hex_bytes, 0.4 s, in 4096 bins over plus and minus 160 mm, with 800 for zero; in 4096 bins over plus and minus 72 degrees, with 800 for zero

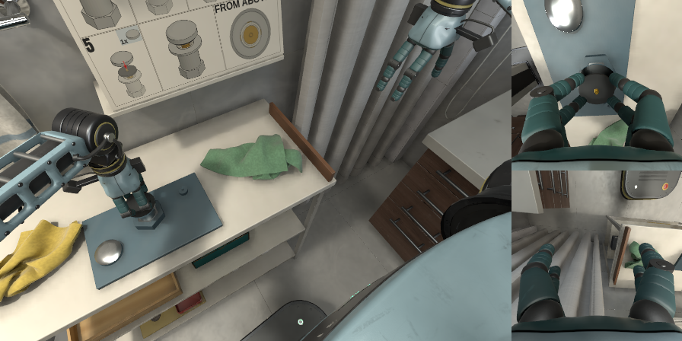R 318 344 472, 0 100 0, -82 0 -58, 112, tips 19 -66 131, 19 66 131, -19 66 131, -19 -66 131. L -264 533 291, 0 100 0, -43 0 90, 32, tips 19 24 130, 19 -24 131, -19 -23 130, -19 24 130. Base. Camera 630, 0 82 57, 100 0 0

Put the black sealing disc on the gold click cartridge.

8008008008008008000008008008008008008008008008008008008008387D773D8038017418578028BB8018007338038007308008008CA803800800800
